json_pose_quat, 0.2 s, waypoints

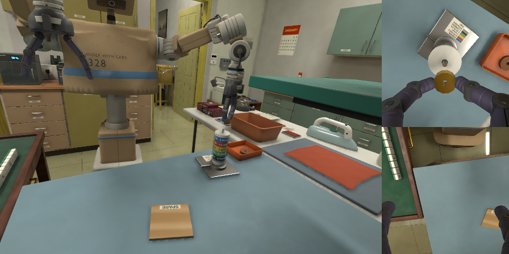R 436 -121 353, 0 0 -100, 0 100 0, 126, tips 0 -74 146, 0 74 147. L 472 402 217, 0 0 -100, -65 76 0, 22, tips 0 19 144, 0 -19 145. Base. Camera 1049 39 425, -88 33 -35, 32 94 8
{"right": {"position": [0.436, -0.121, 0.353], "rotation": [0.000, 0.000, -1.000, 0.001], "gripper": 0.126, "thumb": [0.000, -0.074, 0.146], "index": [0.000, 0.074, 0.147]}, "left": {"position": [0.472, 0.402, 0.217], "rotation": [0.000, 0.345, -0.938, 0.000], "gripper": 0.022, "thumb": [0.000, 0.019, 0.144], "index": [0.000, -0.019, 0.145]}, "base": [0.000, 0.000, 0.000]}

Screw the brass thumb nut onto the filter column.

{"right": {"position": [0.436, -0.122, 0.353]}, "left": {"position": [0.471, 0.402, 0.217], "gripper": 0.007, "thumb": [0.000, -0.016, 0.124], "index": [0.000, 0.030, 0.110]}}
